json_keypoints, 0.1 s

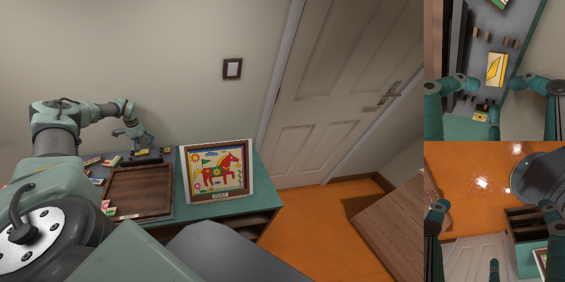R 266 -382 1098, 0 0 -100, 0 100 0, 142, tips 0 -82 147, 71 41 147, -71 41 147. L 405 673 839, 2 2 -100, 8 100 2, 47, tips 0 32 133, 27 -16 133, -27 -16 132. Base. Camera 95 44 1419, 63 39 -68, 52 -85 0
{"right": {"points": [266.5, -381.9, 1218.3, 265.9, -463.0, 1098.4, 266.4, -300.9, 1098.3], "thumb": [0.0, -81.8, 146.7], "index": [70.7, 40.8, 146.7], "middle": [-70.7, 40.8, 146.7]}, "left": {"points": [402.7, 671.1, 959.0, 407.5, 706.9, 839.7, 402.4, 639.7, 838.4], "thumb": [0.0, 32.3, 132.7], "index": [27.4, -15.6, 132.6], "middle": [-27.1, -15.6, 132.1]}, "base": [0.0, 0.0, 0.000]}

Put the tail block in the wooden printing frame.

{"right": {"points": [266.4, -381.8, 1218.3, 265.8, -463.0, 1098.4, 266.3, -300.9, 1098.3]}, "left": {"points": [406.3, 673.4, 936.6, 411.3, 709.3, 817.4, 406.1, 641.8, 816.0], "thumb": [0.0, 33.0, 133.0], "index": [27.5, -15.6, 132.0], "middle": [-27.1, -16.1, 131.8]}, "base": [0.0, -0.1, 0.000]}
